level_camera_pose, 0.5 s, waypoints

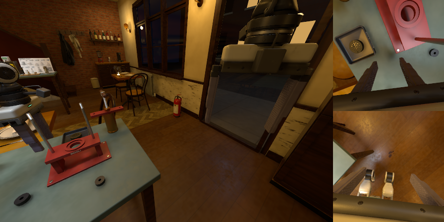R 178 152 235, 0 100 0, 96 0 -29, 128. L -481 307 331, 0 100 1, 37 1 -93, 64. Base. Head 17 27. Camera 395, 0 46 89, 100 0 0
R544538309500600500596500471128 L380577333500600501537501407064 B500500500 E500500

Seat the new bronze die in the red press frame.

L380569303500600500537500407064
